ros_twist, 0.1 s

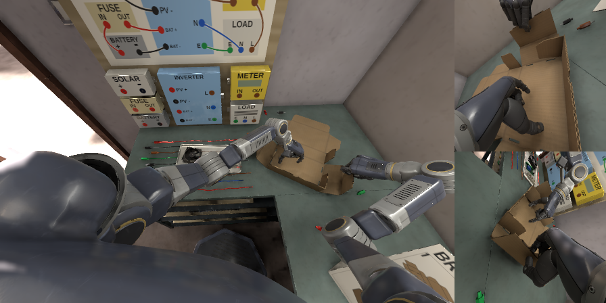R 539 -349 94, 35 -6 -93, 16 99 0, 0, tips 19 36 106, 19 50 107, 6 45 62, -10 43 55, -22 42 50. L 561 -128 27, -8 -3 -100, -36 93 0, 50, tips 15 -2 124, 15 -91 125, 7 -44 74, -10 -40 66, -21 -39 59. Base. Head 20 55. Camera 102 23 664, 53 20 -83, 35 -94 0

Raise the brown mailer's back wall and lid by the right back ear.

right_twist: {linear: {x: -0.001, y: -0.005, z: 0.001}, angular: {x: 0.02, y: 0.01, z: 0.02}}
right_gripper: {position: 0.000}
right_thumb: {thumb_x: -0.001, thumb_y: -0.039, thumb_z: 0.017}
right_index: {index_x: -0.005, index_y: 0.036, index_z: 0.017}
right_middle: {middle_x: 0.000, middle_y: 0.000, middle_z: 0.000}
right_ring: {ring_x: 0.000, ring_y: 0.000, ring_z: 0.000}
right_little: {little_x: 0.000, little_y: 0.000, little_z: 0.000}
left_twist: {linear: {x: -0.002, y: 0.003, z: -0.045}, angular: {x: 0.00, y: 0.00, z: 0.00}}
left_gripper: {position: 0.050}
left_thumb: {thumb_x: 0.000, thumb_y: 0.000, thumb_z: 0.000}
left_index: {index_x: 0.000, index_y: 0.000, index_z: 0.000}
left_middle: {middle_x: 0.000, middle_y: 0.000, middle_z: 0.000}
left_ring: {ring_x: 0.000, ring_y: 0.000, ring_z: 0.000}
left_little: {little_x: 0.000, little_y: 0.000, little_z: 0.000}
cmd_vel: {linear: {x: 0.000, y: 0.000}, angular: {z: 0.00}}
head: {pan: 0.00, tilt: 0.00}
